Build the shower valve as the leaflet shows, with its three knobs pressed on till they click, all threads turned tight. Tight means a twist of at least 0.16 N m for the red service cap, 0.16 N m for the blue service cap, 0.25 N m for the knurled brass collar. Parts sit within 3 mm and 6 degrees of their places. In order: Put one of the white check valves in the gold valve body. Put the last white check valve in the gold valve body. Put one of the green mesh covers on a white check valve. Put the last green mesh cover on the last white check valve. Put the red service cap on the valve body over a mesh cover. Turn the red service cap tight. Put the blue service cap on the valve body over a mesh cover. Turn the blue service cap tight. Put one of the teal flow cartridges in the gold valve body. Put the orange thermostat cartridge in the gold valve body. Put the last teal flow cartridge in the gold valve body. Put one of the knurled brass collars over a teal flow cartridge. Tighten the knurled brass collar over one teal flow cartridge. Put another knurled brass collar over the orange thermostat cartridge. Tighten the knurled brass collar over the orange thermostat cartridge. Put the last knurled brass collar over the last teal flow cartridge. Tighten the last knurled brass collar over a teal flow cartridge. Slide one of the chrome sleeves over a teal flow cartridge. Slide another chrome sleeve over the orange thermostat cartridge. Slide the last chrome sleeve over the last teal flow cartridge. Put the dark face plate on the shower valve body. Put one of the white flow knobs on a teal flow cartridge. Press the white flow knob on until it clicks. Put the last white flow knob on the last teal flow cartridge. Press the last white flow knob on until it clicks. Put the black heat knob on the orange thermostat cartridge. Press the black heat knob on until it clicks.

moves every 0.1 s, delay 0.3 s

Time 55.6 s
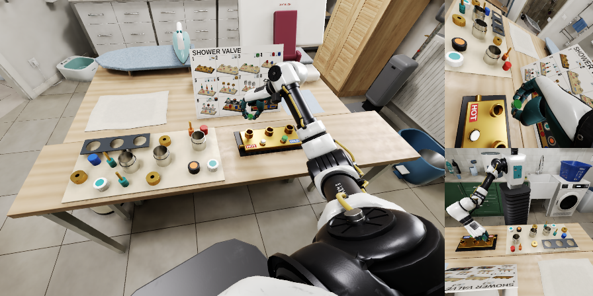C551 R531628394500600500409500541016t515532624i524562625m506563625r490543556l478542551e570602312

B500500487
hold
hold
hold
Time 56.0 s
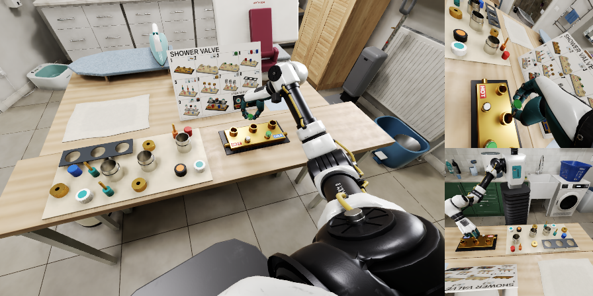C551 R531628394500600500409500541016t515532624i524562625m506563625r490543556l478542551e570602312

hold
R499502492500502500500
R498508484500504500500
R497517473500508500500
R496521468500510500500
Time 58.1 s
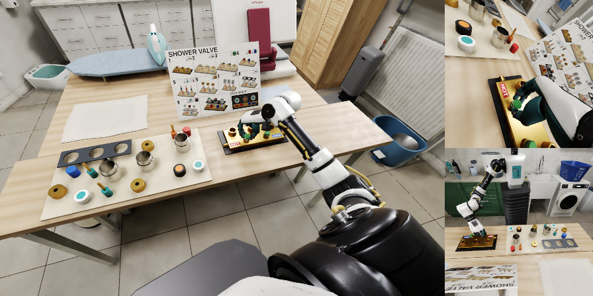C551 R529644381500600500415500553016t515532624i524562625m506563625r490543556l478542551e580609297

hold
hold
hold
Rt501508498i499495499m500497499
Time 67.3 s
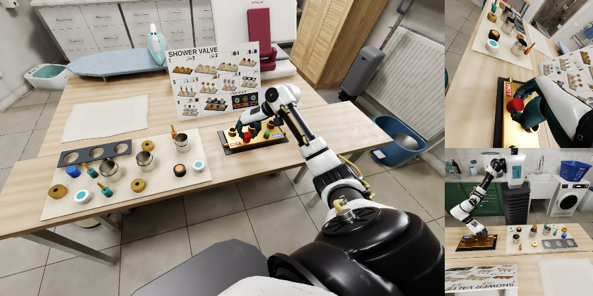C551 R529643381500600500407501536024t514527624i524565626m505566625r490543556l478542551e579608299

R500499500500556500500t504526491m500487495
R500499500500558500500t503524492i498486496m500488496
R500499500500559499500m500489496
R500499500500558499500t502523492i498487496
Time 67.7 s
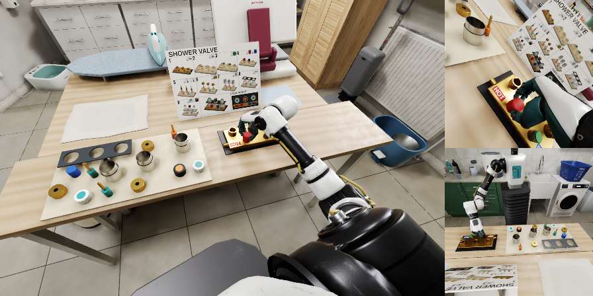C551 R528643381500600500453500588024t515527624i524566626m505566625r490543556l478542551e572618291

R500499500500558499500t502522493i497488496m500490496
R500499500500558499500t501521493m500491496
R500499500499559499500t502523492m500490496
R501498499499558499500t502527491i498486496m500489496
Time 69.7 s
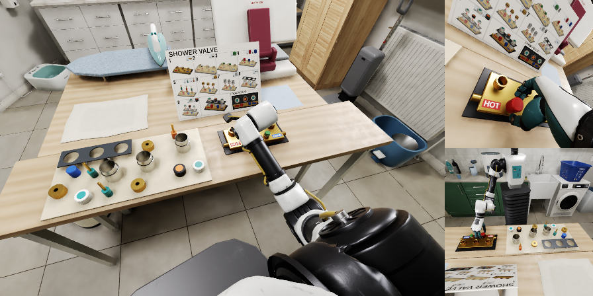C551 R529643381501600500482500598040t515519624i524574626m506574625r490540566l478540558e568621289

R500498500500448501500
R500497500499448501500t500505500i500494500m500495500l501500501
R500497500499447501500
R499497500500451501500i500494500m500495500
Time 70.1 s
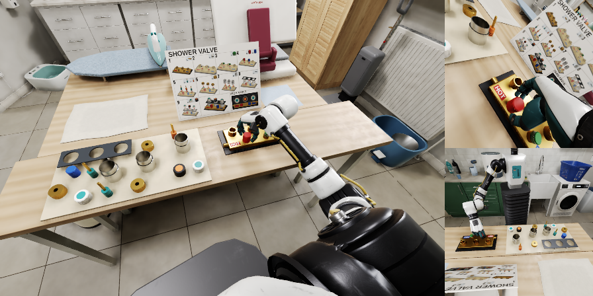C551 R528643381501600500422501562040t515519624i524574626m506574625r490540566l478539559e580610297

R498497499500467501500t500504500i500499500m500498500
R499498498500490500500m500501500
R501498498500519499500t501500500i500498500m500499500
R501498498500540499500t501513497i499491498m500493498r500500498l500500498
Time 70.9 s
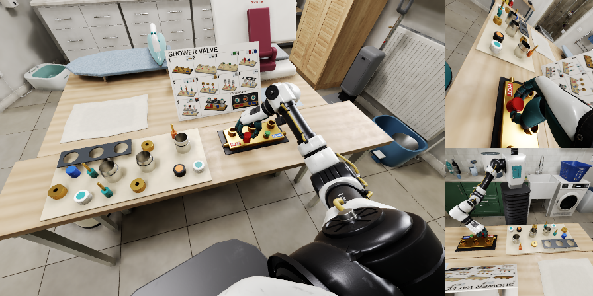C551 R529643381501600499404501529026t515527624i524567626m506569625r490540565l479539559e578608300

R499498500501554500500r500500497l501501498
R500498500501556500500t503531488i498481494m500484494r500500497l501501498
R500498500500557499500t503528489i498484494m499486494r500500497l500500498
R501498500500558499500t502523493i498487496m499488496l500500498
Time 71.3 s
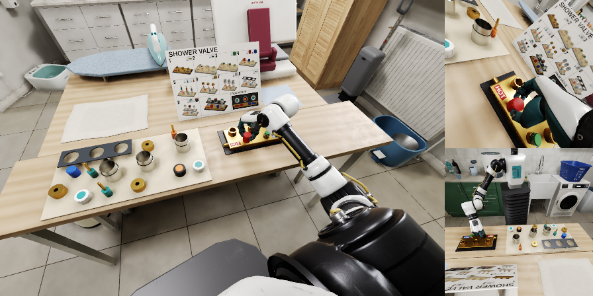C551 R529643381500600499445500584024t515528624i524566626m506567625r490540562l479540556e575617291

R501498500500557499500t502517495i497490497m500491497r500501497l500500498
R501498499500557499500t502514496i498492497m500493497l500501498
R501498499500557499500t501512497i498493498m500494498
R501498499500557498500t501512497m500495498r500501499l500501499
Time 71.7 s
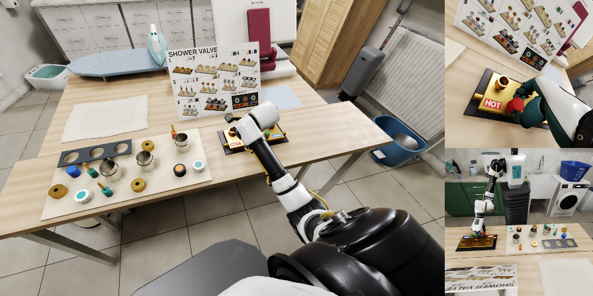C551 R529643381499600500517501599024t515527624i525565626m506566625r490540559l479540553e550627289

R501498499500556498500t502518495i498490497m500492497r499502499
R500498499500556499500t502524492i498487496m500489496r499501500
R501498499500541499500t501511498i499494499m500495499r500500501
Rt500499500i500501500m500501500r501499500
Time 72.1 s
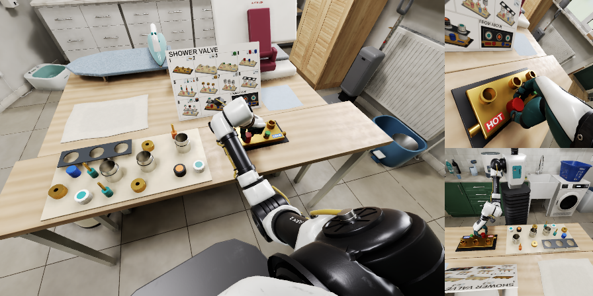C551 R529643381499600500580501560025t515526624i524566625m506567625r490541557l478542552e530623296

R501498498500491500500t501497500i500503500m500503500
R500498498500465500500t501496500i500506500m500505500
R500499498501449500500t501494500i500508500m500507500r500499502l501498502
R500498499501445500500t500495500i499506500m500505500r499499506l500499503
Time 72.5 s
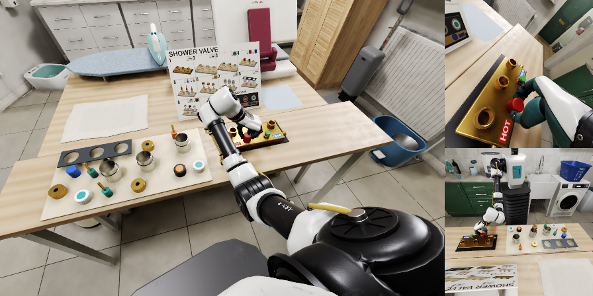C551 R529643381500600499598500519027t514525624i525566626m506567625r491541557l478542551e526619301

R500498499501443500500t500498500i499503500m500502500l501497504
R500498500500443500500l500499505
R499498499500443500500r500500502
R499498499500443501500r500500502l500500503
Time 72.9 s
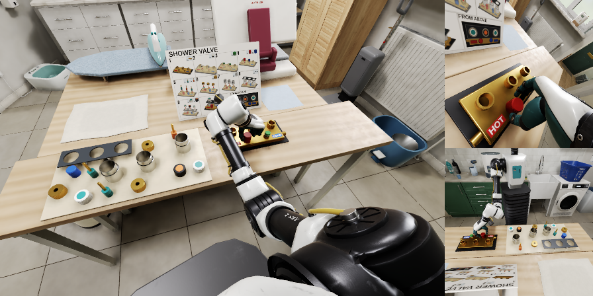C551 R529643381500600500567500574040t515519624i524574626m506574625r490540560l478540554e538626291

R499497499500443501500r500500502
R499498498500444501500r500500502l500500502
R499498498500445501500r500500502
R499498499500445501500
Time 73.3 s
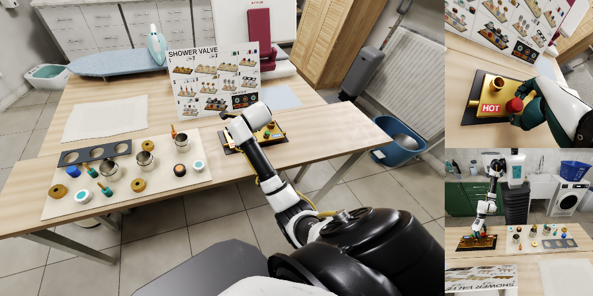C551 R529644381501600500498500600040t515519624i524574626m506574625r490540564l478539558e563624289

R499497500500446501500
R499497500499448501500
R500498500499449501500t500505500i500494500m500495500
R500498500499448501500
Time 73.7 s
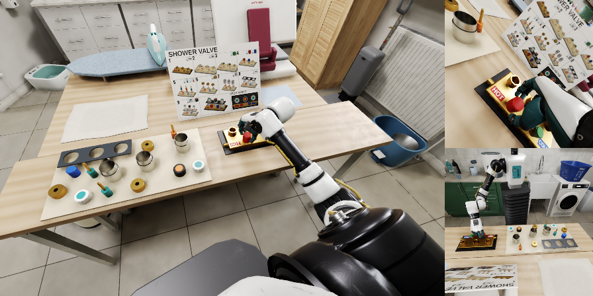C551 R529644381501600500432501573040t515519624i524574626m506574625r490540566l478539560e579611295

R499497499500453501500i500494500m500495500
R498497499500471501500t500504500i500499500m501500500
Rt500504500m500501500
Rt500502499i500497499m500498499
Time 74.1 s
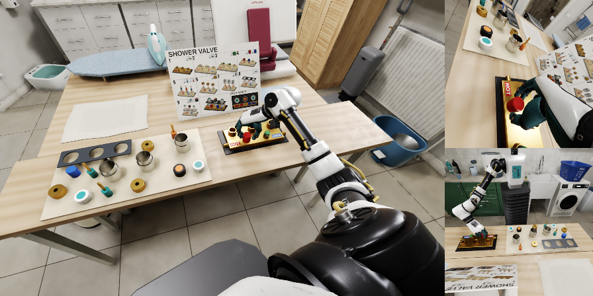C551 R529644381501600500401501513032t515523624i524570626m506570625r490540566l478539560e572607307

Rt501515496i499490497m499491497r500500498l501500498
R500498498500502500500t502527491i498484496m499485495r500500497
R500498499500517500500t503532487i498482494m499484493l501500497
R500498499500536499500m500485494r500500497
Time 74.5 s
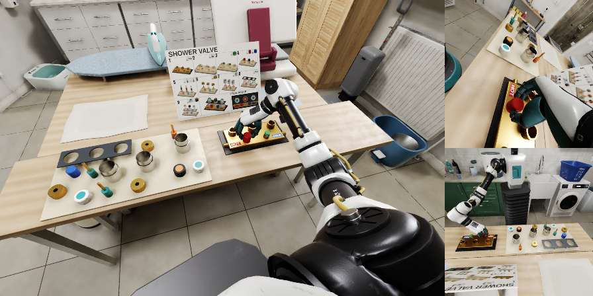C551 R529643381500600500400500496029t515525624i524569625m506569625r490540566l478539560e569606308

R500498499501549499500t504533487i497482494m500485494r500500497l501500497
R500498499501551500500t504532487m500484494
R500498499501552500500r500500497l500501498
R500498499500552500500t503530488m500485494l500500498
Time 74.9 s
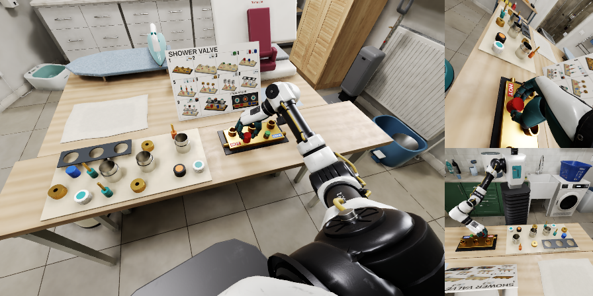C551 R529643381501600499403501525024t515528623i525566625m506566624r490540562l479539557e577608301

R499498499500554500500t502526491i498484495m500487495r500501497l500500498
R500498500500555500500t502524492i498485496m500488496l500501498
R500498500501556500500t502523492i498486496r500501498l500501498
R500498500500557499500t502522493i498487496m501490496r500501499
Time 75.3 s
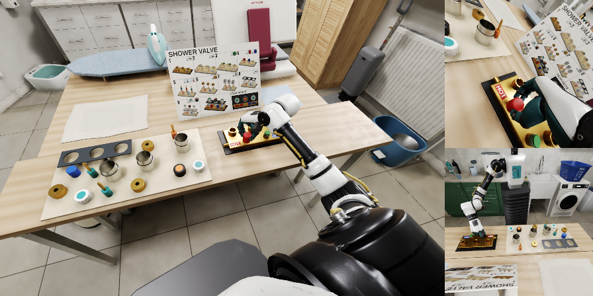C551 R529643381500600500441500581024t516528624i524567625m505566625r490540559l479540554e576616291

R500498499500558499500t501520494i498488497m501491497l500501499
R500498499500557499500t501519495i498489497m500492497r499501499
R500498499500556499500t501519495r499501499l500501499
R500498499499556499500r500501499
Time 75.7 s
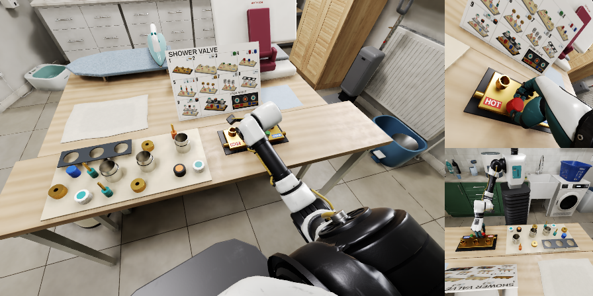C551 R529643381499600500512500599025t516527624i524567625m506566625r490541557l479541552e552626288

R500498499499556499500
R501498499500557499500t501521494m500491497r500501500
R501498499500547499500t500512497i499494498m500495498
R500498499500528499500t500501500i500499500m500499500r499500500
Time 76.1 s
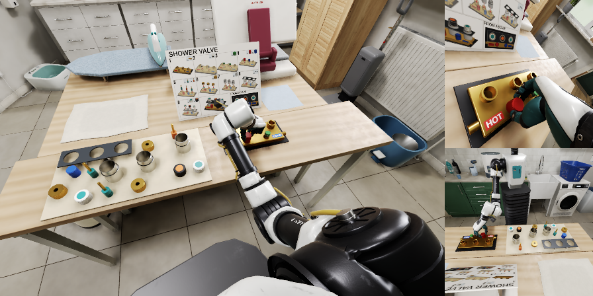C551 R529644381499600500576501565025t516526624i524566625m506566625r490542556l478542551e531624295

R501498499500500500500t500498500i500502500m500502500r500499500
R500498498500472500500t501496500i500504500m500504500
R500499498500453500500t501494500i500507500m500507500r500499502l500499501
R500498498500445500500r500500504l500499504
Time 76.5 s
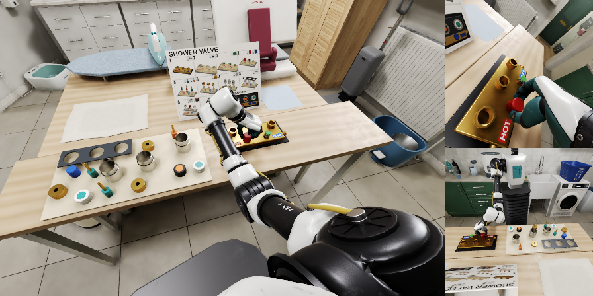C551 R529643381500600500598500518027t515525625i524567626m506567625r490542556l478542551e525618301

R500498499501445500500t500498500r500499504l501498506
R500498500501444500500r500499506
R499499499500445500500m501500500l500500502
R499498499500444500500r500500504l500500502
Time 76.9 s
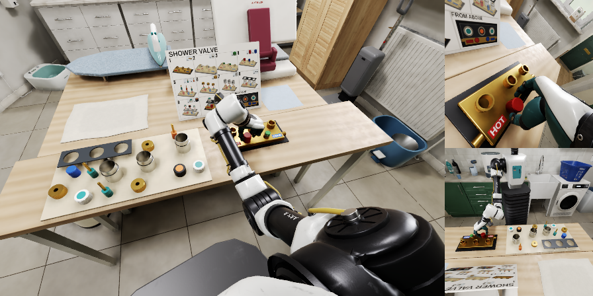C551 R529644381500600499571501570040t516519625i524574626m506573625r490541559l478541553e537626292

R499498499500444501500r500500502
R499497499500444501500r500500502
R499498498500445501500l501500501
R499498498500444501500r500500501
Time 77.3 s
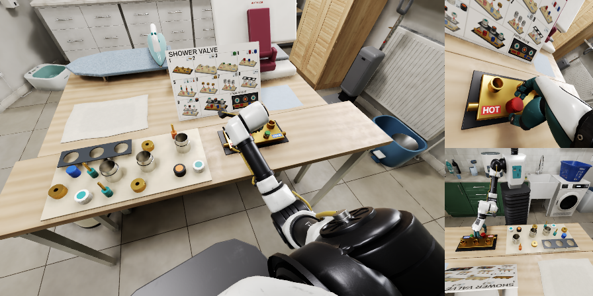C551 R529644381501600500505500600040t516519625i524574626m507574625r490540564l478540557e560625288

R500498499499445501500l500500501
R500497500499446501500
R499497501499447502500t499505500i500494500m500495500
R499498500499447502500
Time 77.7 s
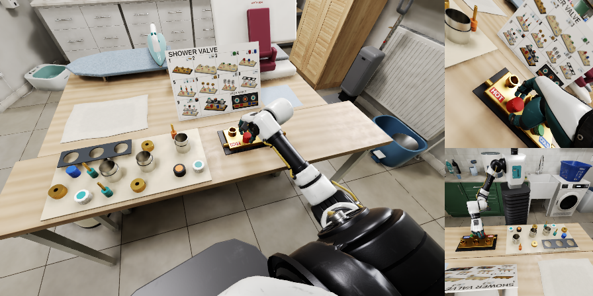C551 R529644381501600500436501577040t516519625i524574626m507574625r490540566l479540559e579612294

R499497500500452501500t500505500i500494500m500495500
R499497499500470501500t500505500i500495500m500495500
R500497498500494500500t500505500i500499500m499500500
R501498498500521500500t500510497i499495498m500496498r500500499
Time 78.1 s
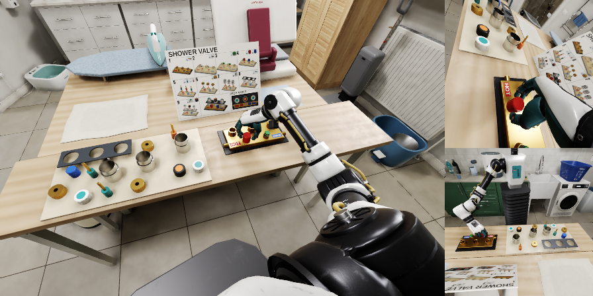C551 R529644381500600500402500517031t515524625i524570626m507570625r490540566l478540559e573607306

R501498498500541499500t502523493i498489497m499490496r500500497l501500498
R500498498501551500500t504532487i497482494m499483493
R499498499501554500500i497481494r500500497l501501497
R499498499501555500500t505532487i497480494m500482493r500500497
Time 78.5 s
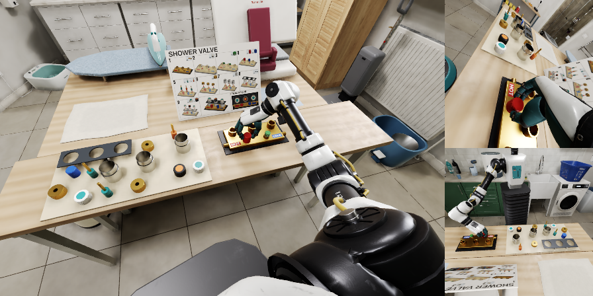C551 R529644381500600499402500517027t514527624i524568625m506568625r490540565l478540559e576607302

R499498500500555500500l500500498
R499498500500556500500t504531488m500484494r500500497l500500498
R499498500500556500500t504527490i498484495m500486495l500500498
R500498500501557499500t503522493i498487496m500489496r500501497l500501498
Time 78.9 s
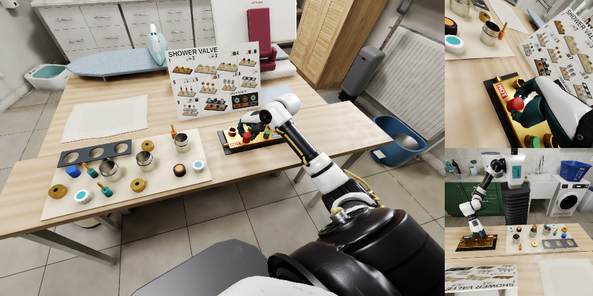C551 R529644381500600500437500577024t514528624i524567626m506567625r490540562l479540556e577615292

R500498500500557499500t503517495i498490497m500492497r500501497l500501498
R500498499500556499500t502513497i498492498m500494498l500501498
R500498500499556499500t502511497i498494498m500496498r500501498l500501498
R500498499499556499500t501510498
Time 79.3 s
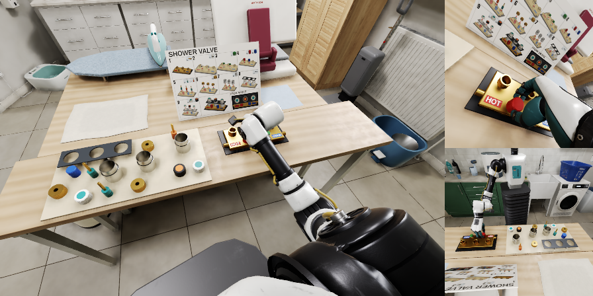C551 R529644381499600500505500600024t515527624i525566626m506566625r490541558l478541553e554626288

R500498499500556499500t502513497i498493498m500495498r499502499
R500498499500556499500t503520494i498490497m500492497
R500498499500553499500t502519495i499491498r500501500
R500497499500535499500t501506499i500497499m500498499r500499500
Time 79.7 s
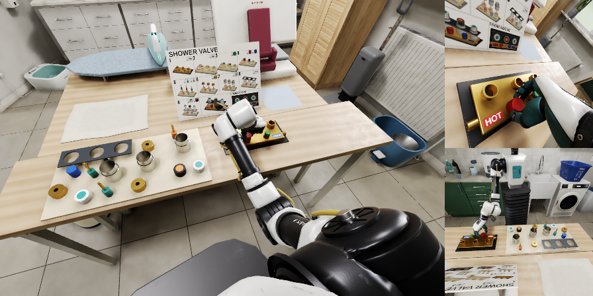C551 R529644381499600500571501570026t515526624i524566625m506566625r490542556l478542551e533625294

R500497499500513499500t500498500i500501500m500501500r501499500
R500498499500483500500t501496500i500504500m500503500
R500498499500460500500t501495500i500506500m500505500
R500498498500447500500t501495500i500507500m500507500r499500503l500498504
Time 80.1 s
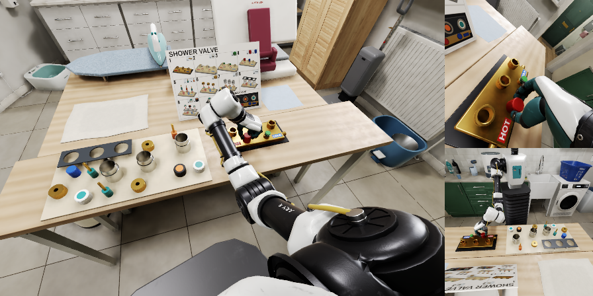C551 R529644381500600500598500519026t514525624i524566625m506567625r490542556l478542551e525618302

R500498498501445500500i500504500m500505500r499499504l500499503
R500498499501444500500t500499500m500502500r500499507l501498506
R500498499500444500500r500500504l500500503
R500498499500444500500t500501500r500500502l500500503
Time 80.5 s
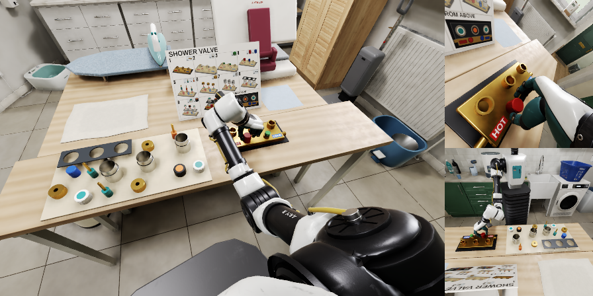C551 R529644381500600499577500564038t515520624i524573625m506573625r490542558l478541553e535625293

R499499499500444501500r500500502l500500502
R499499499500444501500r500500502
R499498499500444501500r500500502
R499498498500445501500r500500502l501500501
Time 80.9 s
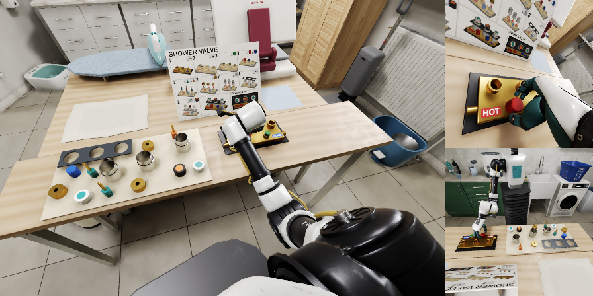C551 R529644381501600500514500599039t515520624i524574625m506574625r490541563l478540557e557625288

R499498499500445501500
R500498499499446501500r500499501l501499501
R500497500499447501500t500505500i499495500m500496500
R500497500499447501500
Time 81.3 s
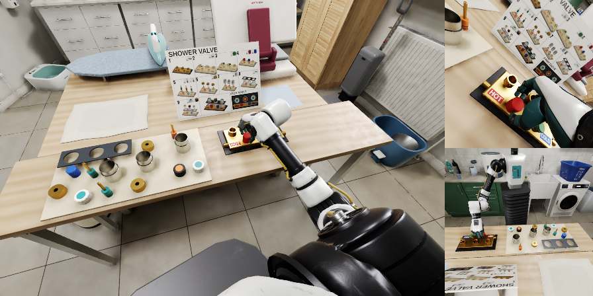C551 R529644381501600500443500582039t515520624i524574625m506574625r490541565l479540559e578614293

R499497500500448501500t500505500i500495500m500496500
R499497499500463501500t500504500i500499500m500496500
R499498498500482501500t500504500m500495500
R500498498t500501500i500499500m500501500
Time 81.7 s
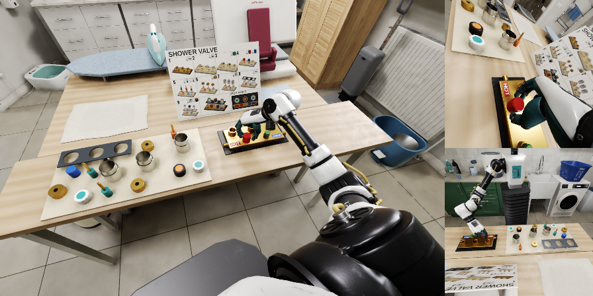C551 R529644381501600500403501525031t515524624i523570625m506571625r490540566l479539560e574607304

Rt501512497i499493499m500496499r500500499l500500499
Rt502525492i499487497m500490496r500500497l500500497
R499498499500510499500t503530489i498484495m499486494
R500498499500529499500t503523492i498488496m499489495r500500497l501500497
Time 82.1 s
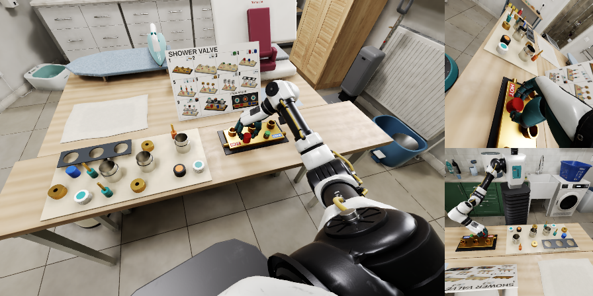C551 R529644381500600500400500501029t515525625i524569626m506569625r490540566l479539560e571606307

R500498499500546500500t503524492i498487496m499488496r500500497l501501497
R500498499501553500500
R499498499501553500500t502525491i498485496r500500497l500500498
R499498499501554500500m500487495r500500497l500500498
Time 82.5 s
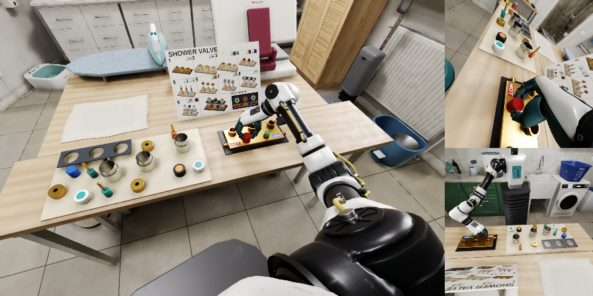C551 R529644381501600499403501524025t515528624i524568625m506567624r490540562l479539556e577608301

R499498500500555500500t503529489i498484495m500486494l500500498
R500498500500556500500t502525491i498486496m500488495r500501498l500501498
R500498500500557500500t503527490i498485495m500487495
R500498500500557499500t503530489i497484495m500486495l500501499
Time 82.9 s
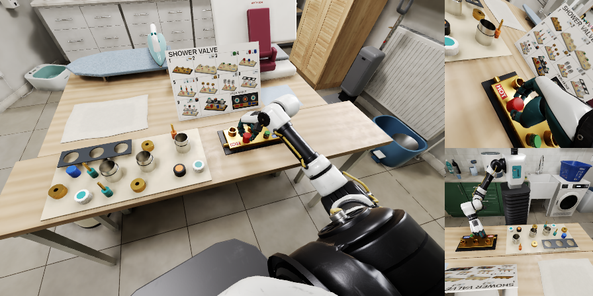C551 R529644381500600500441500581025t515528624i524567625m505567625r491540559l479540553e576616291

R500498500500556499500r499501499l500501499
R500498500500555499500t502529489m500487495
R501498500500555499500t502527490i498486496m500488495r499501499l500501499
R501498500499556499500t502525491i498487496m500490496r500502499
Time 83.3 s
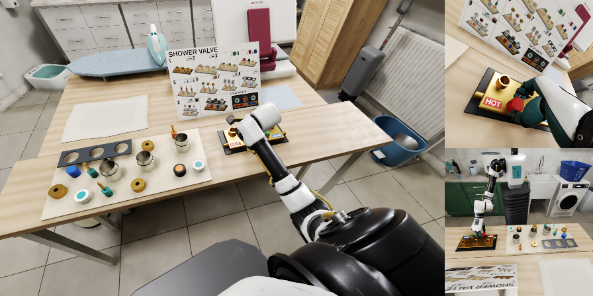C551 R529644381499600500512500599025t515527624i524567625m506567625r491541557l479541552e552627288

R500498499499556499500t502524492i498488497
R500498499499556499500t502523493i498489497m500491497
R501498499499548499500t501514496i499493498m500494498
R501498499500530499500t500502500i500499500m500499500r500499500
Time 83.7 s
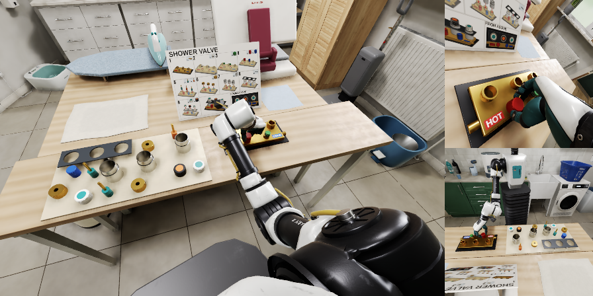C551 R529644381499600500575501566025t515527624i524567625m506566625r490542556l478542551e532624295

R501498499500504499500t500498500i500502500m500501500
R500498499500472500500t501497500i500504500m500504500
R500499498500450500500t501494500i500508500m500507500r500499502l500499501
R500498498500439500500i500505500m500508500r500500504l500499503
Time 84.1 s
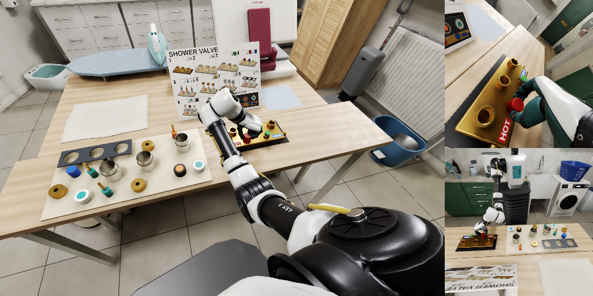C551 R529644381500600500598500518027t514525625i524567625m506567625r490542556l478542551e525618301

R500498498500437500500t500497500m500504500r500499504l501497504
R500498499500437500500r500499506l501498505
R499498499501439500500t500501500m500499500
R499498499501440501500r500500504
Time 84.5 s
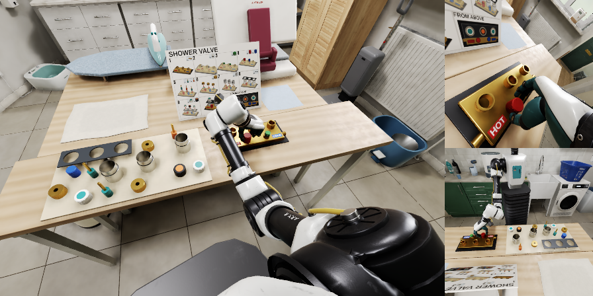C551 R529644381500600500568500573040t515519625i524574625m506574625r490541559l478541553e538626291

R499498499500441501500r500500502l500500502
R499498499499440501500r500500502
R499498499500441501500l500500502
R499498499500443501500
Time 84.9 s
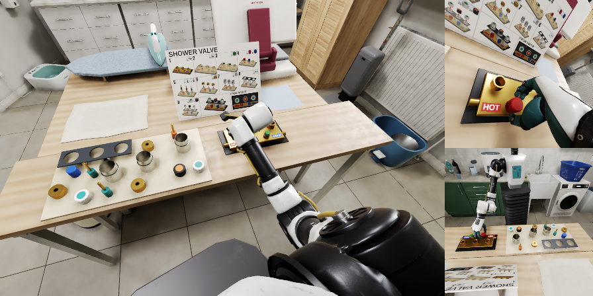C551 R529644381501600500494500600039t515520625i524573625m506574625r490540564l479539557e564623288

R499498499500447501500t500503500i500498500m500498500l500500501
R499497500499448501500t500506500i500495500m500495500
R500497500499447501500
R499497500499455502500t500505500i500495500m500495500
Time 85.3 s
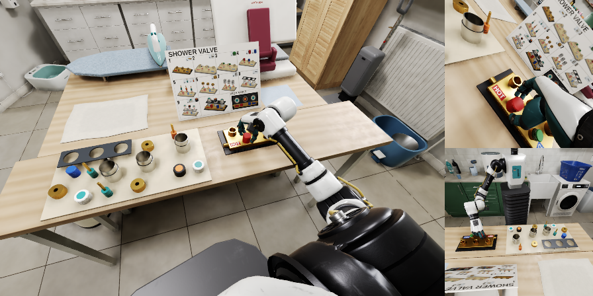C551 R529644381501600500426501568039t515520625i524573625m506574625r490540566l478539559e579611296

R499497499500473501500t500504500i499500500m500495500
R499498498500499500500t500505498i499497499m500498499
R500498498500525500500t501519494i499492498m500494497r500500498l501501498
R501498498500543500500t502526491i499488497m499491496r500500497
